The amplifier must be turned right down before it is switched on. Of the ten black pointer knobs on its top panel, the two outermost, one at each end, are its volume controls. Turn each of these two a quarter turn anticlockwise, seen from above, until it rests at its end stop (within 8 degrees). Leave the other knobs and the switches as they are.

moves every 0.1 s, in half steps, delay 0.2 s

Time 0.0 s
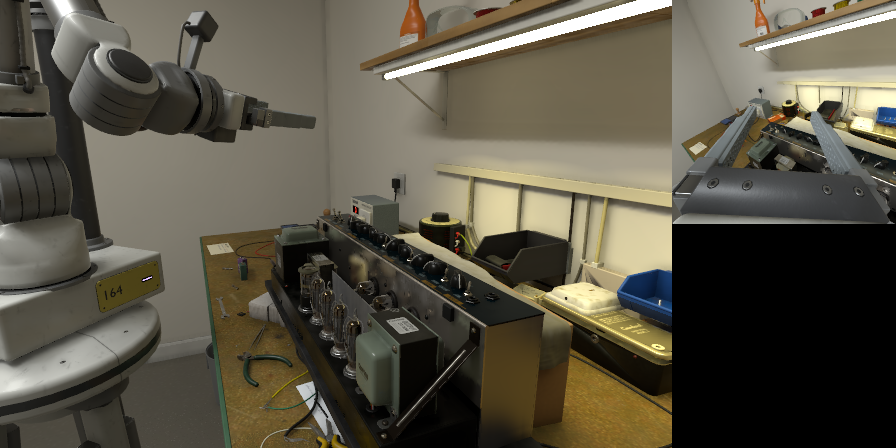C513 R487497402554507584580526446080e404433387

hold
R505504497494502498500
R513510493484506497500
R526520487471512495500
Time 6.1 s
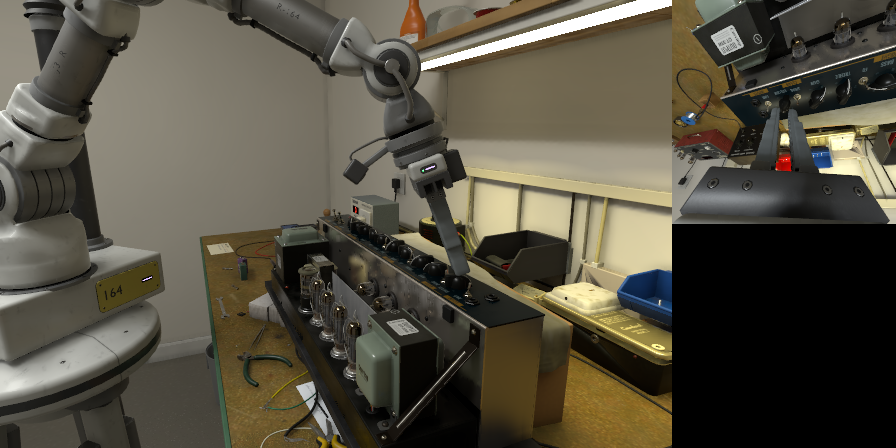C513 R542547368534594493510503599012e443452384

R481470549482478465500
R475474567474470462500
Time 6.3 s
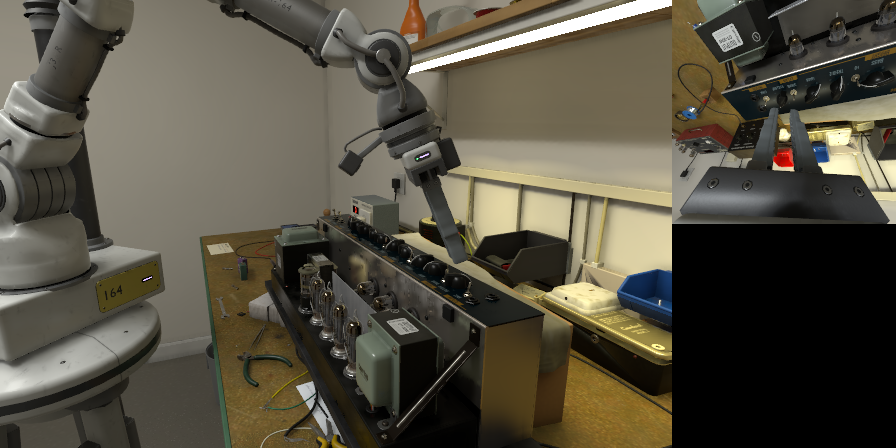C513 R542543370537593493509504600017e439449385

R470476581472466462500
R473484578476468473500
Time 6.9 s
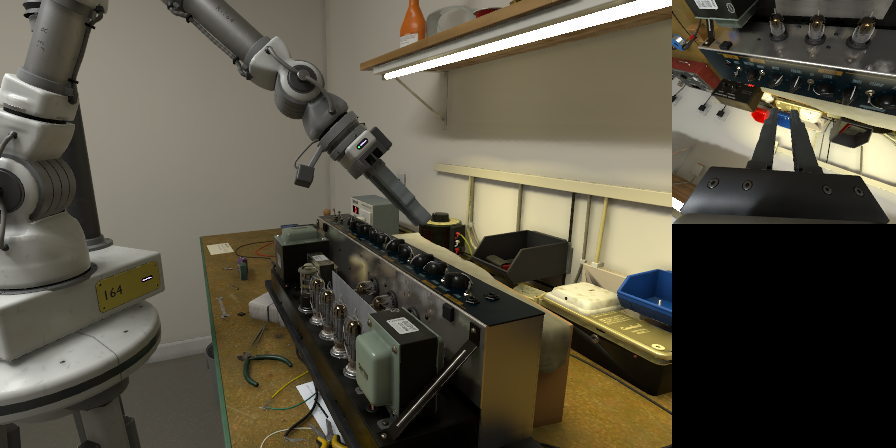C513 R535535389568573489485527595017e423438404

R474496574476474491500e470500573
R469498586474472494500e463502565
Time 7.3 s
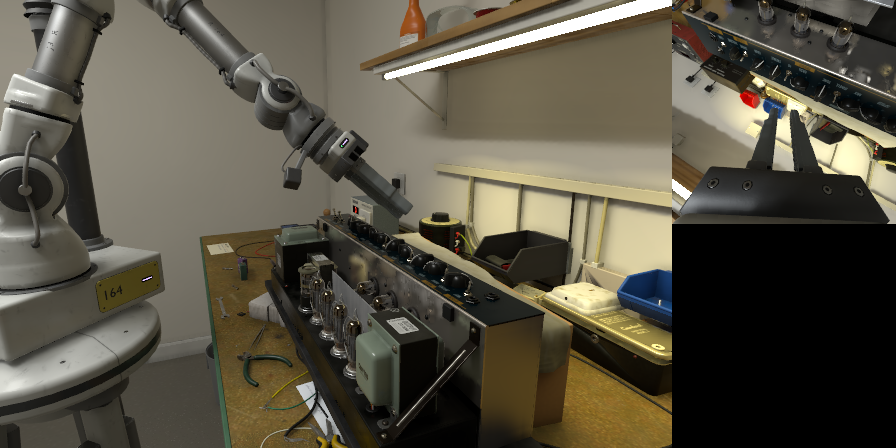C513 R529534403575565492472543586017e417437419

R455512623465458518500
R454518627466456526500
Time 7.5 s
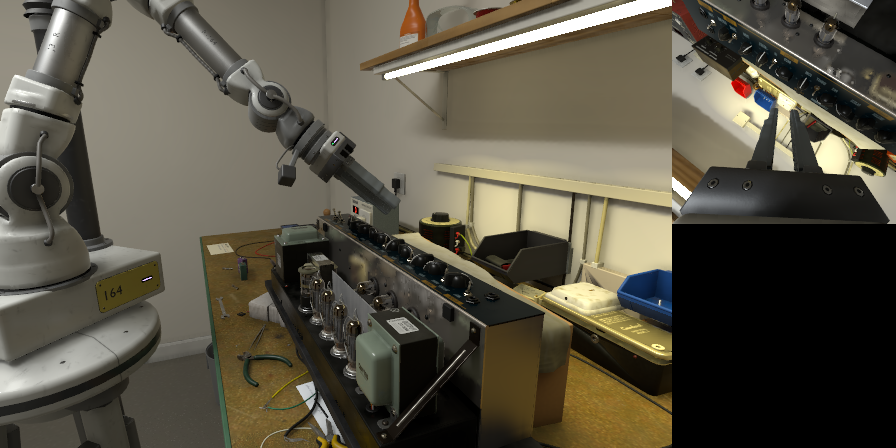C513 R526535413576564494463552577017e413438425

R457522617470456535500
R462526608473458540500
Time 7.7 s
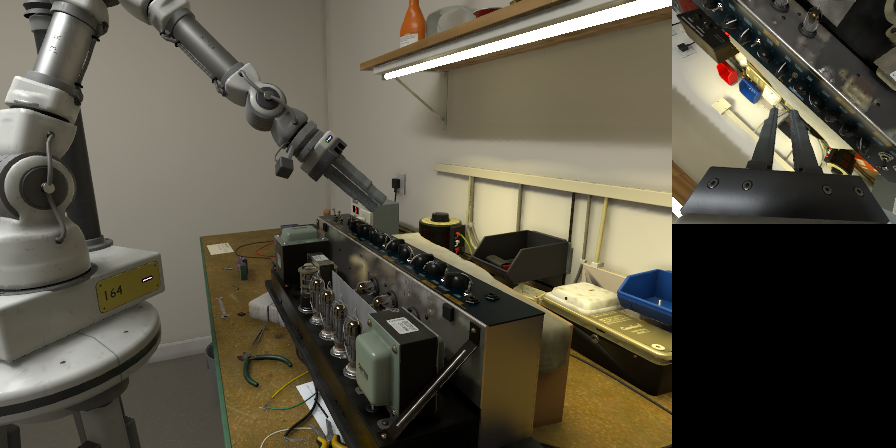C513 R522535422575566496453557567017e409438430

R469524586480466541500
R475524567486472537500
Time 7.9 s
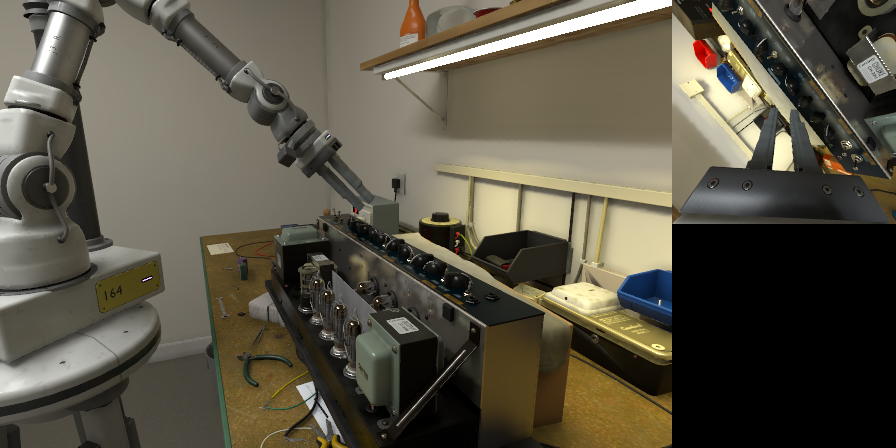C513 R517538438565576499434558547017e408438430

R481520546492478532500
R488516531494486526500
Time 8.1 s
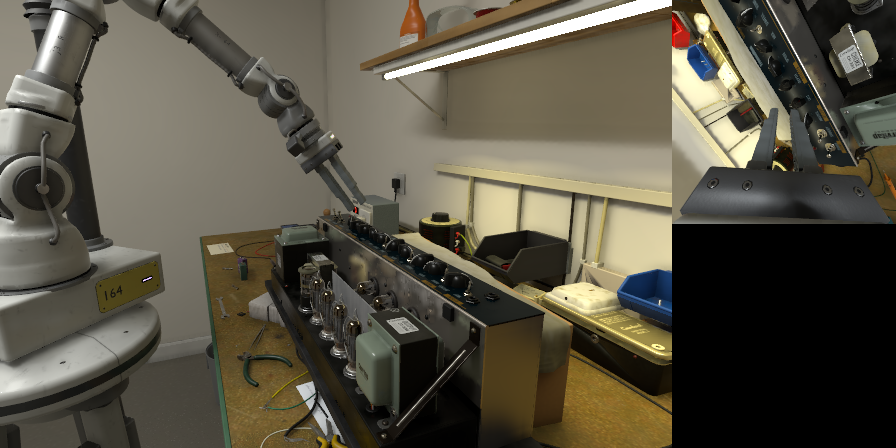C513 R514540447554584500421551534017e412438427

R493512518496492517500
R497510510498494512500
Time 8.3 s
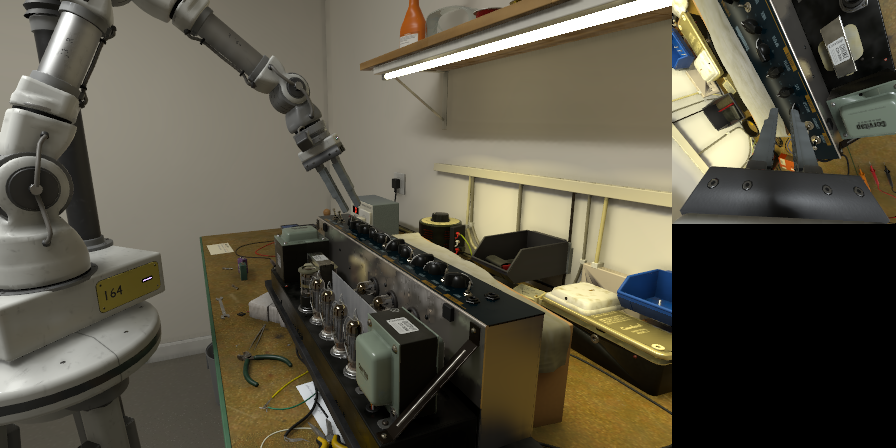C513 R511543452544590501413542525017e416439427

R497504503
hold
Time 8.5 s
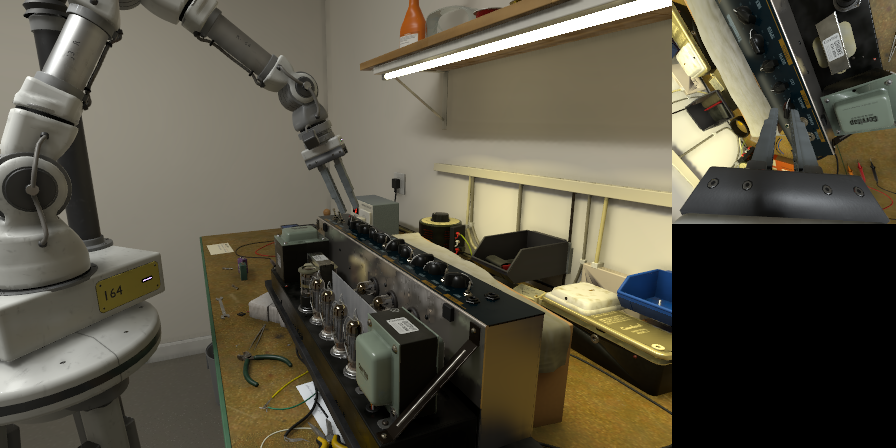C513 R511544455537593500409536522017e419440428

hold
hold
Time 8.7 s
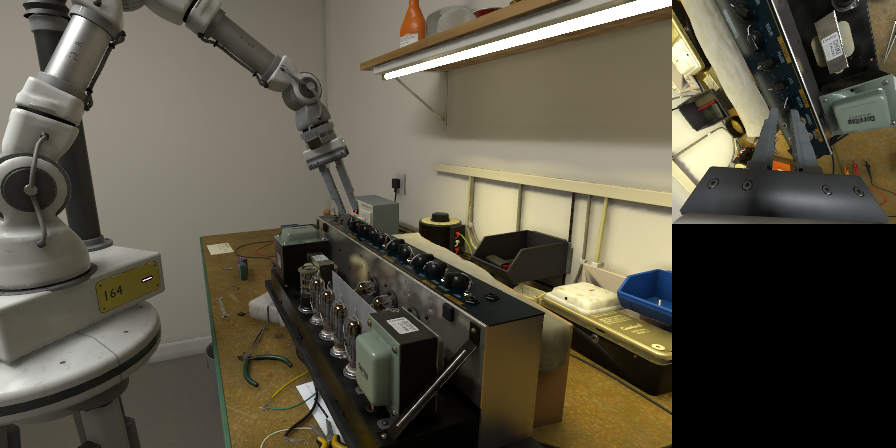C513 R510545455535594501408534520017e420441427

hold
R504506498
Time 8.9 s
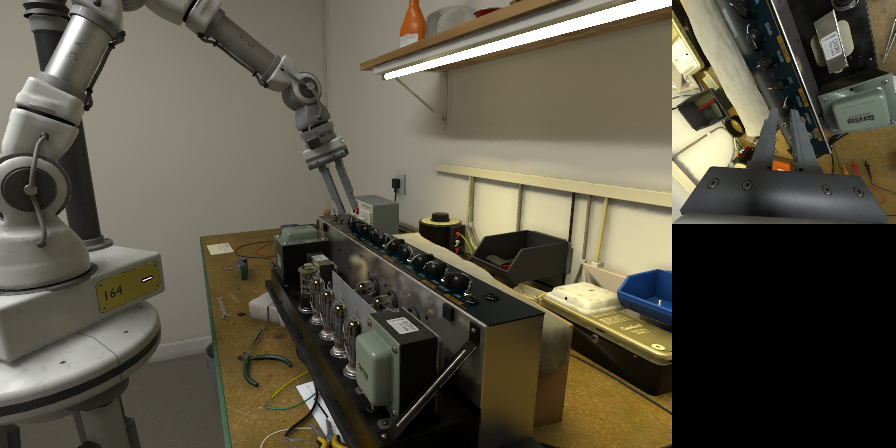C513 R510545455535594501408534520017e420441427

R505512497499502502500
R504518498
R500520500
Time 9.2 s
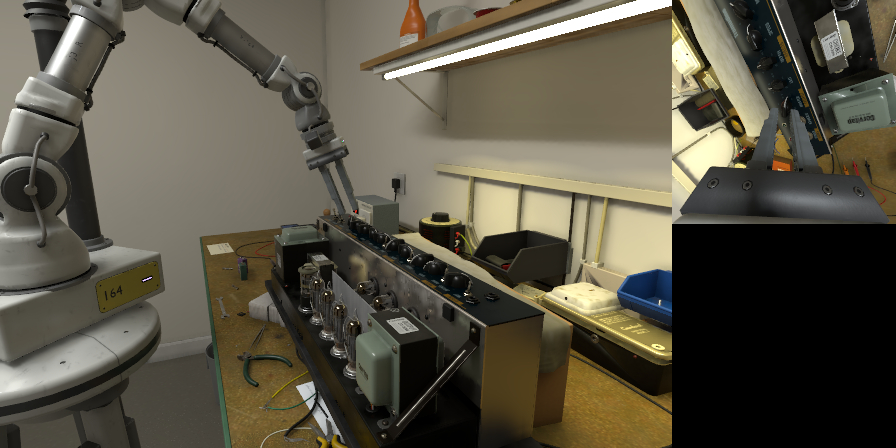C513 R511545455535594501408534520017e420441427

R500520500
R500516500500498500500
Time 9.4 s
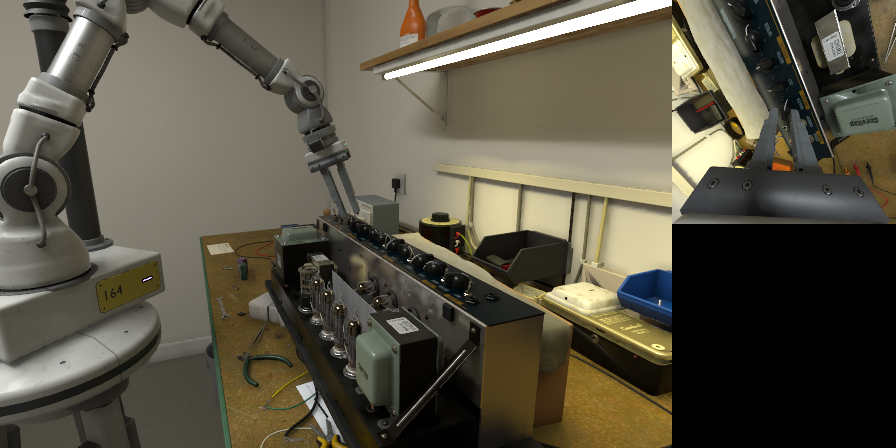C513 R511547455534594500408533521017e422442428

R500510500497486500500
R500508500490470500500
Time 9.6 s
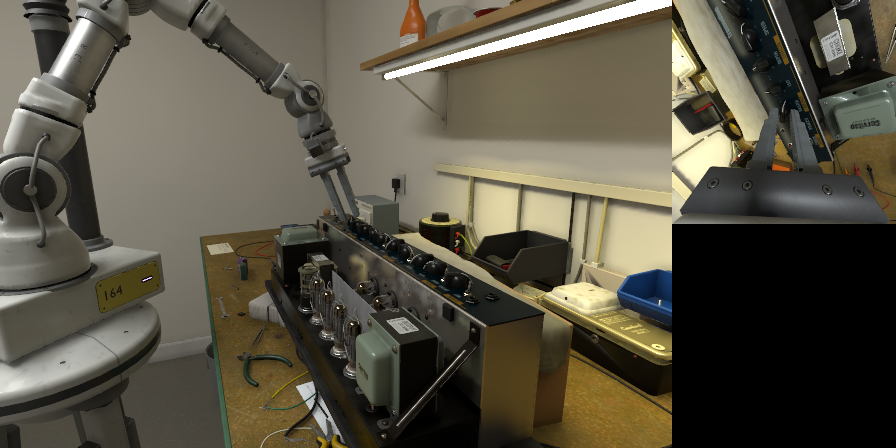C513 R511549455534594500408533521017e422442429

R501506498482452501500
R501504498477438500500
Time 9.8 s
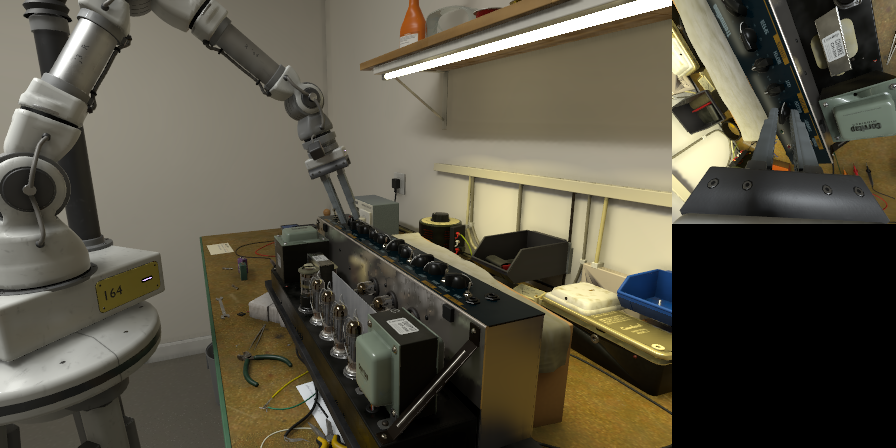C513 R511549455534594501407534517017e423442429

R501502498476432501500
R501502498474430500491
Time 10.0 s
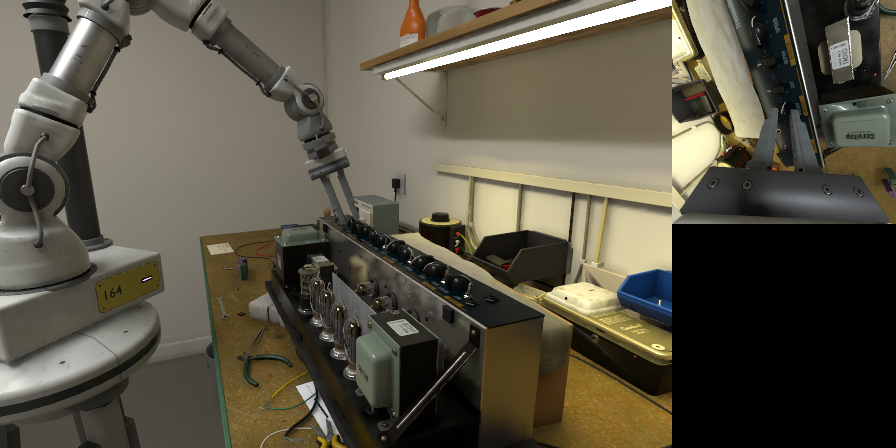C513 R511550455534594501406534500017e424442428

R501500498474428500500
R501500498474428500500e506498489
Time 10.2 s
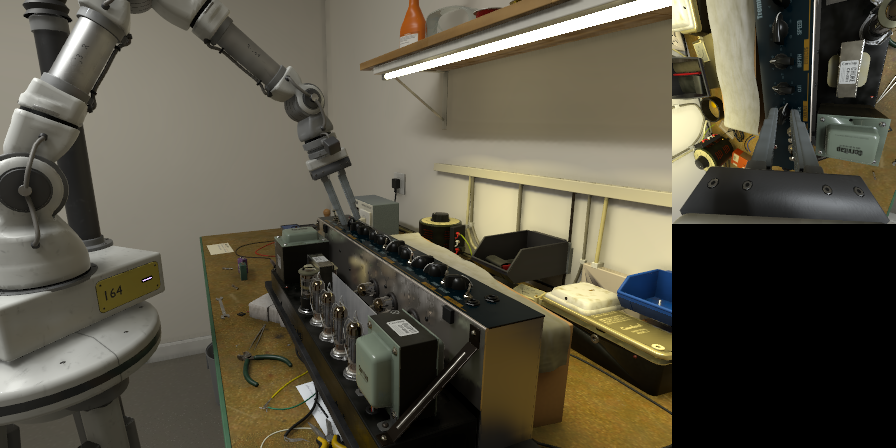C513 R511550454534594501409533476018e425442426

R503500500473426499500
R503498500473424499500
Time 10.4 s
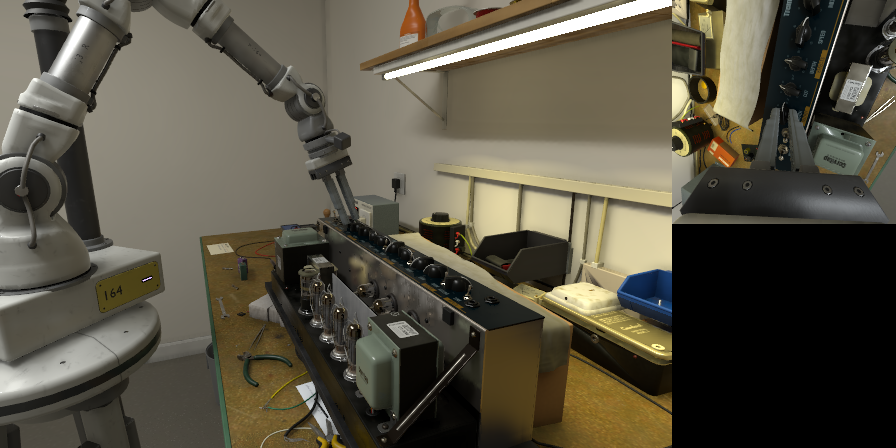C513 R511550454534594501418530451012e425442424

R503500500473424499497
R503500500473426499497
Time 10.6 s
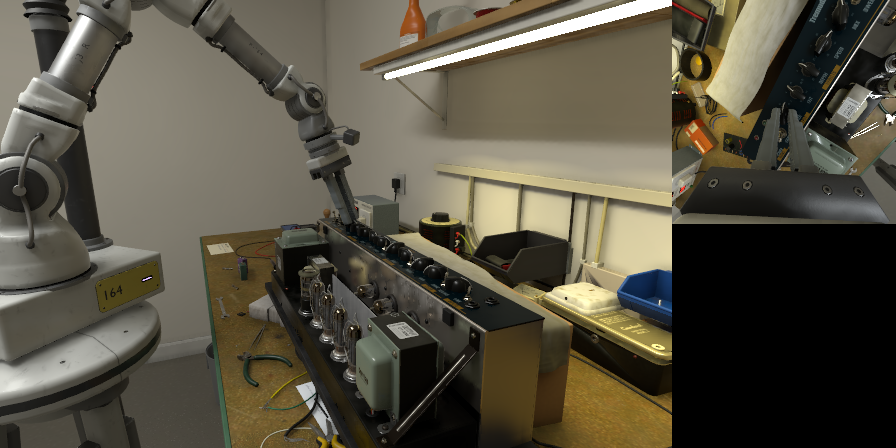C513 R511550454534594501434524429011e426442423

R503502500477438500500
R503502500483454499500
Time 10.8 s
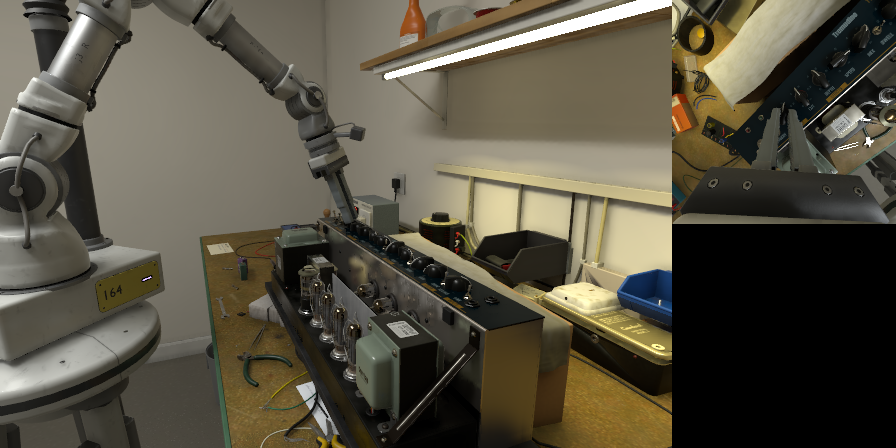C513 R512549454534594501450519415011e427442421

R503502497490476500500
R503502497497490500500
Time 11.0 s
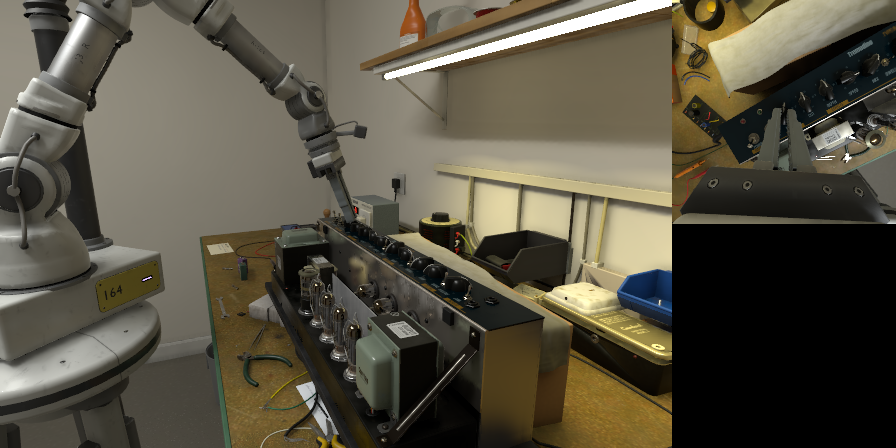C513 R512549455534594501478509403009e428442420

hold
hold
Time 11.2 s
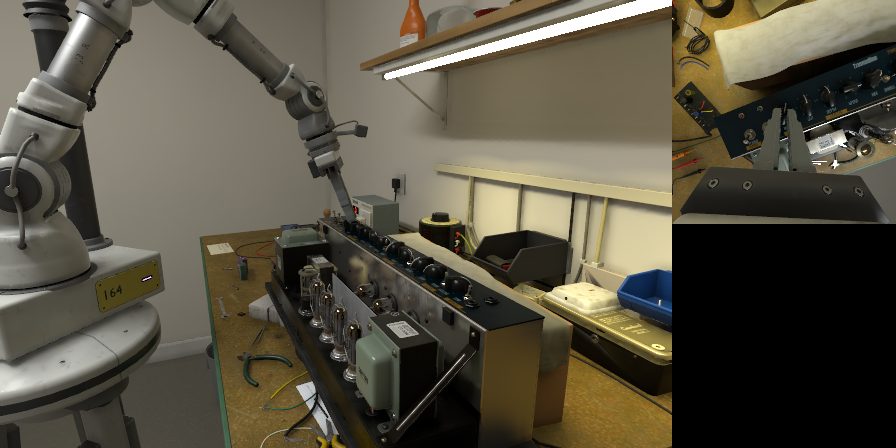C513 R512549455534594501489505401009e428442419

R501502496
hold
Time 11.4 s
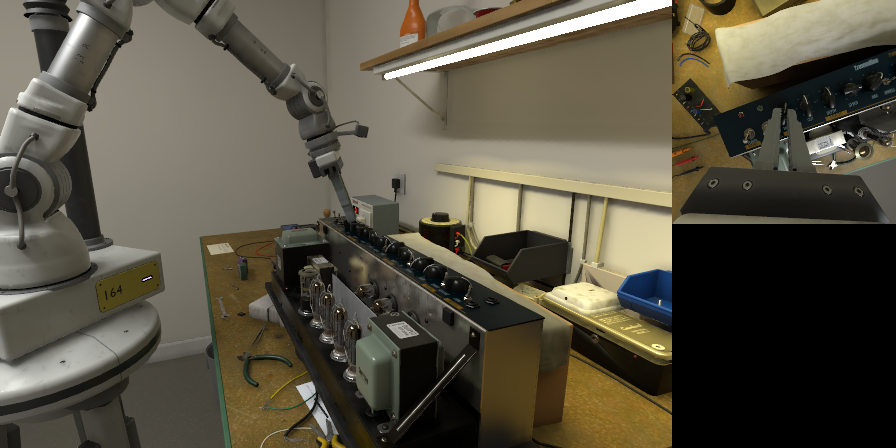C513 R512549455534594501490505401009e428442419

hold
hold
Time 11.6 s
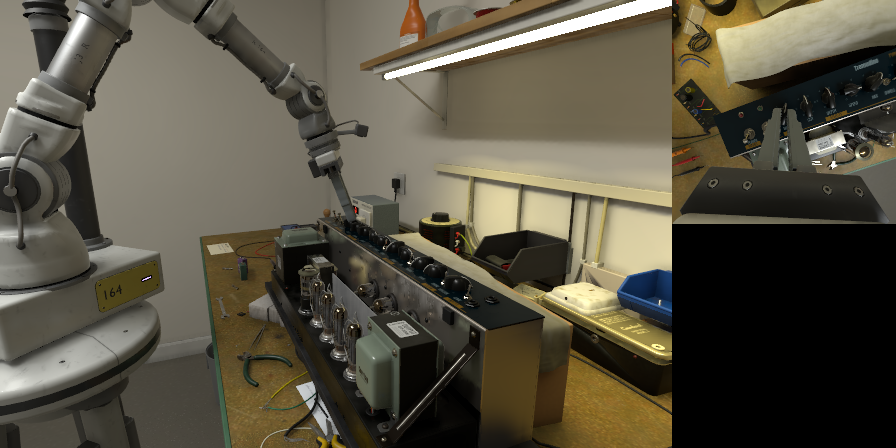C513 R512549455534594501490505401009e428442419

hold
hold
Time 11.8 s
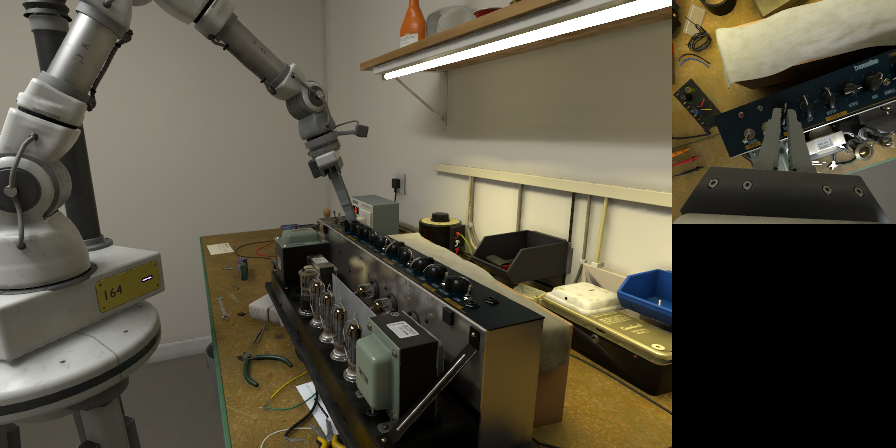C513 R512549455534594502490505401009e428442419

R503496497498502499504
R504488495
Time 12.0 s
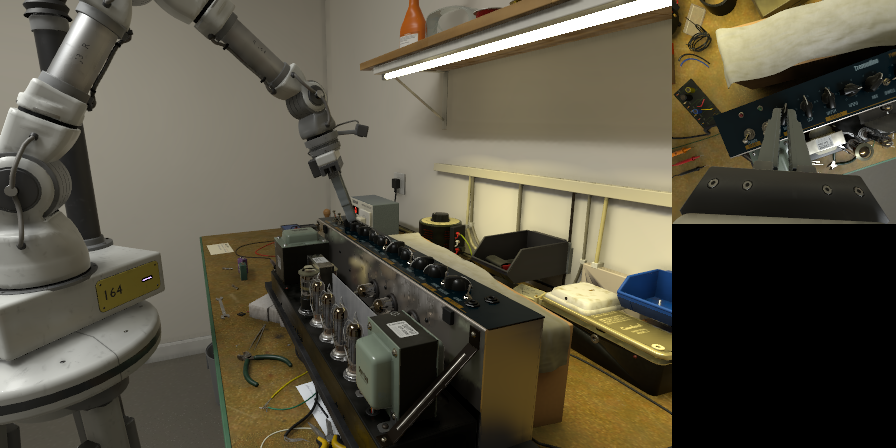C513 R512549455534594502490505401009e428442418

R504480495
R501468498
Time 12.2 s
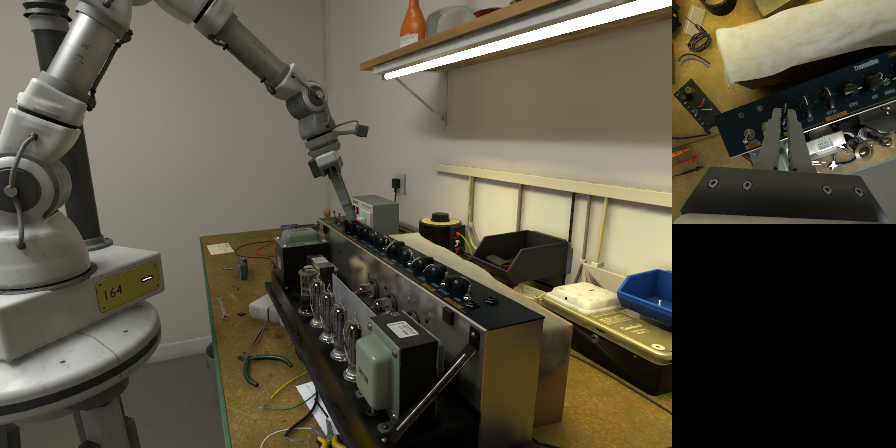C513 R512549455534594501490505401009e428442419

R499456502501502496500
R496444502500500490540
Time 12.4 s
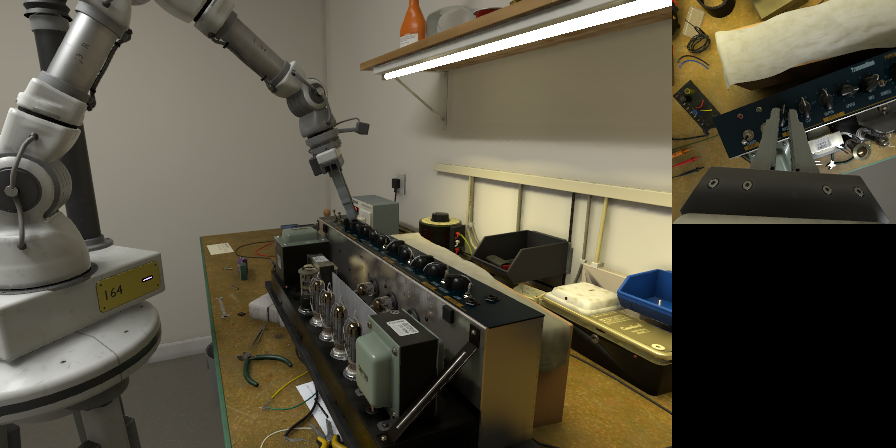C513 R512548454534594501490504401013e428442418

R482428501502500478540
R470416499501500467540
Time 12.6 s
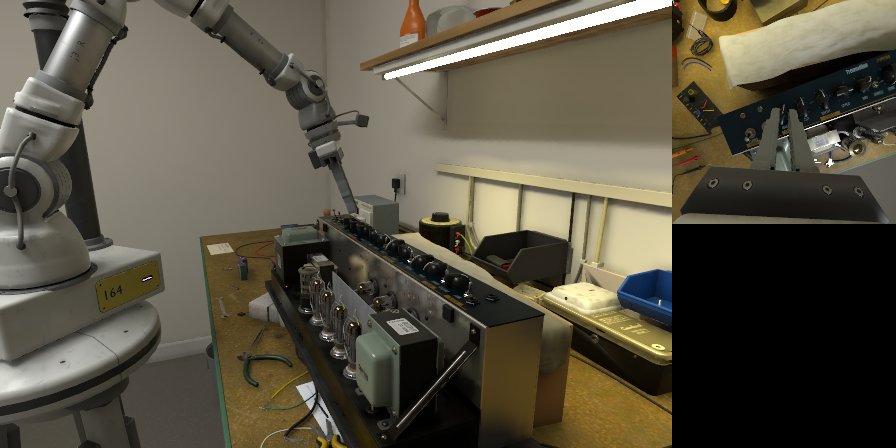C513 R513543454535594501489505401013e426440417

R452420500502500463539
R439434500502500463500
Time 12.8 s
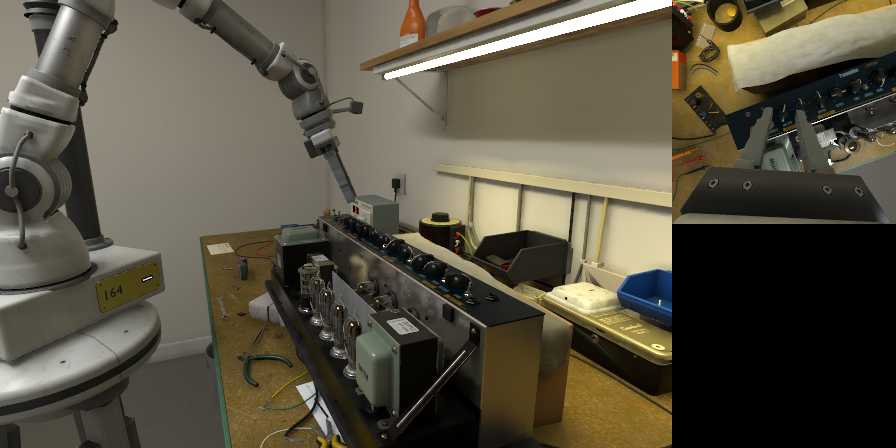C513 R512538454539592501490505401033e420437416

R439452500501500467500
R447468499500500474500
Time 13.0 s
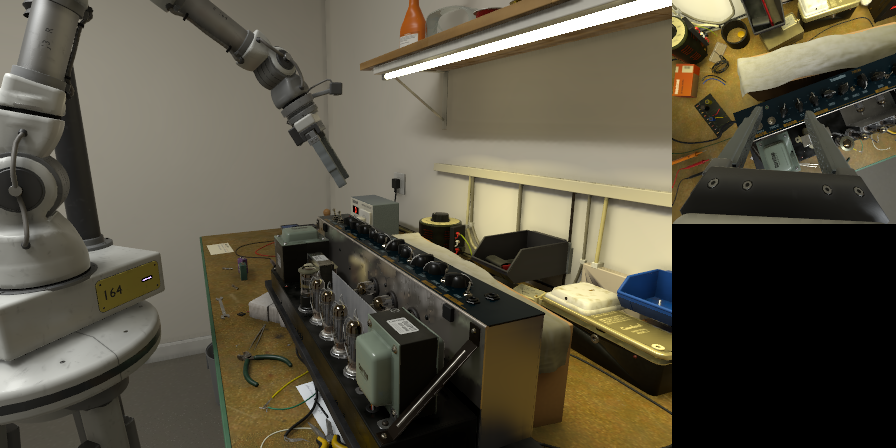C513 R507527454553585501491507401069e409434413

R462482500500500484500
R473490499500502490500
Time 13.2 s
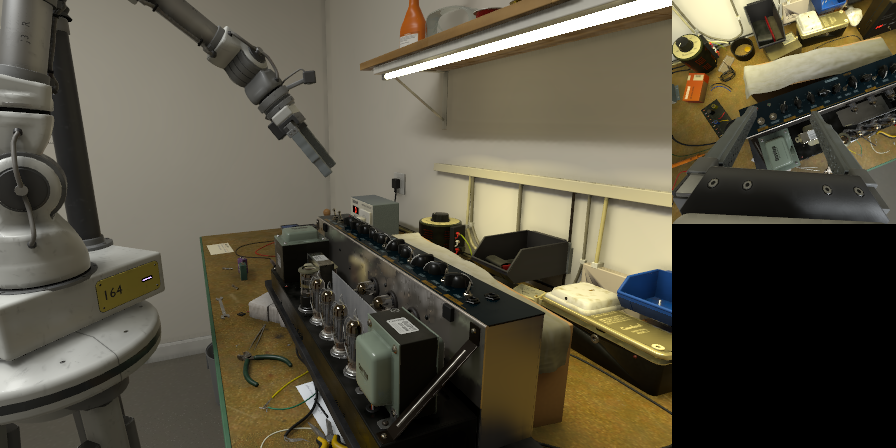C513 R500522454563578502492509401080e399431410

hold
R496500499
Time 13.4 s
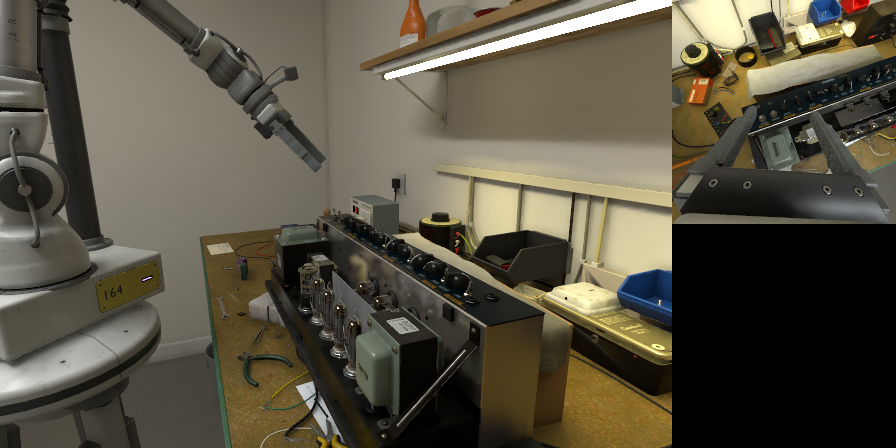C513 R496520454568573502493510401080e394430407

hold
hold
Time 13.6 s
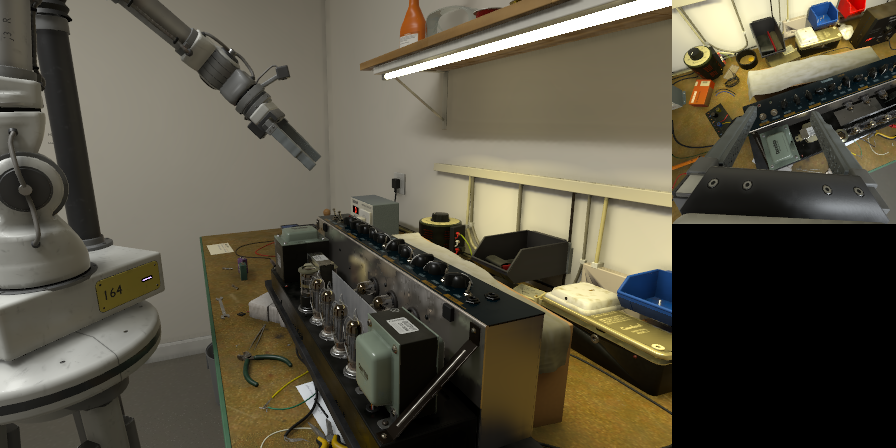C513 R494519454570572502492510401080e393430406

hold
hold
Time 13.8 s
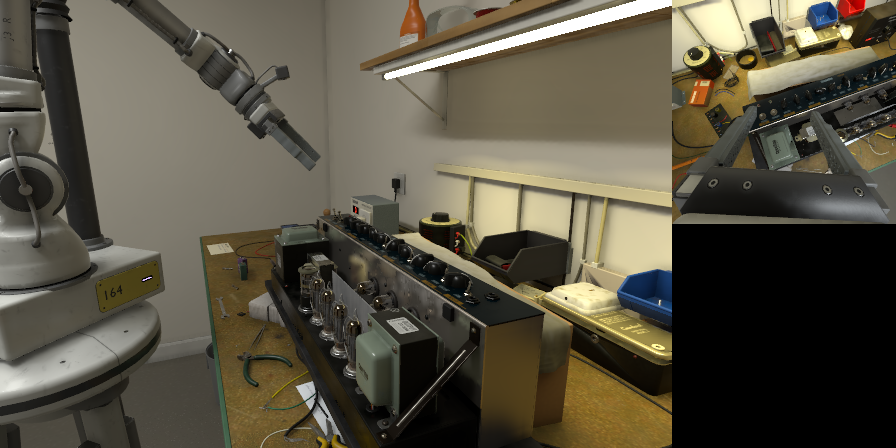C513 R494519454570572502492510401080e392430406

hold
hold
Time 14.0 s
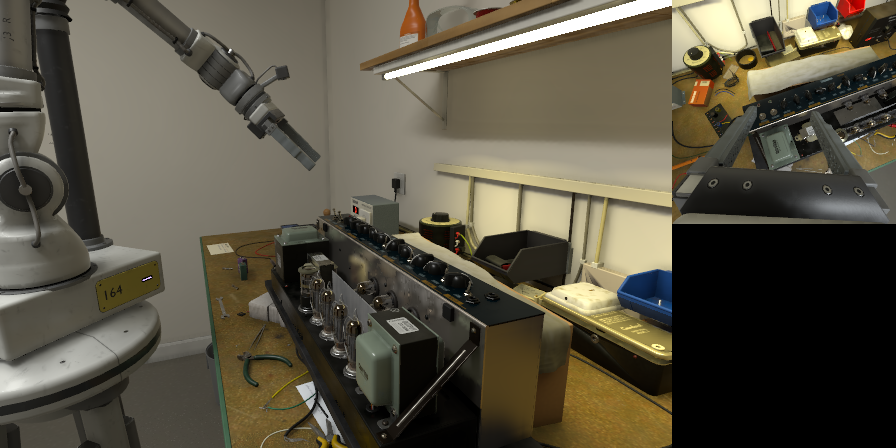C513 R494519454570572502492510401080e393430406

hold
hold
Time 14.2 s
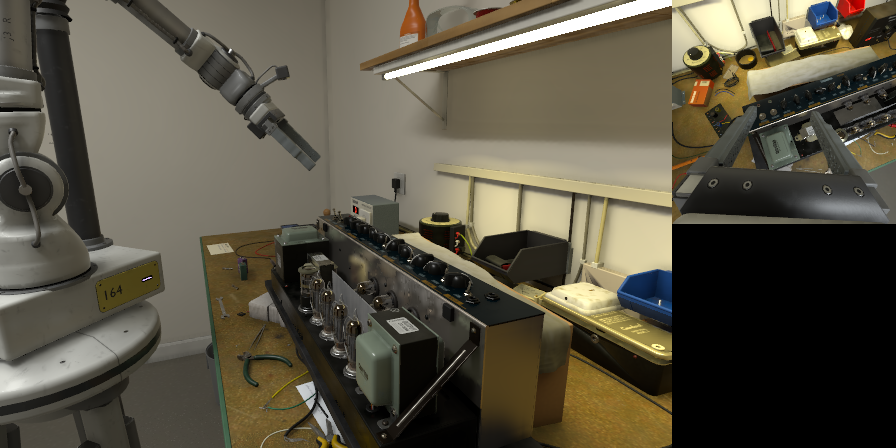C513 R494519454569572501492510401080e393430406

hold
hold
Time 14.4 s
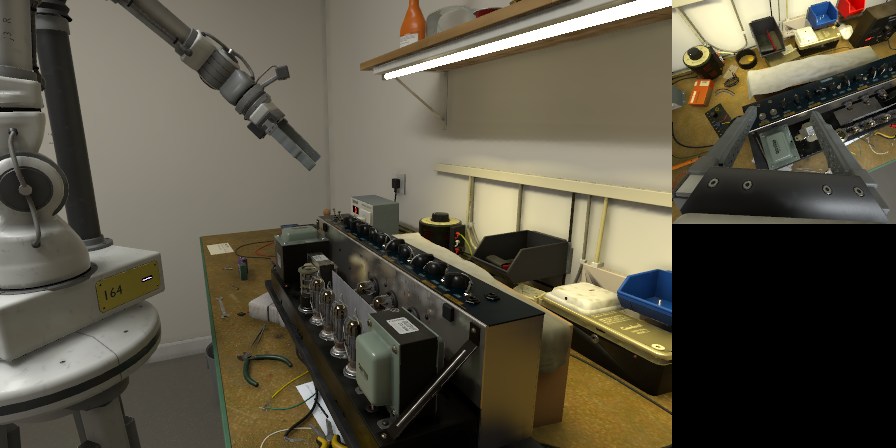C513 R494519454569572501492510401080e393430406

done
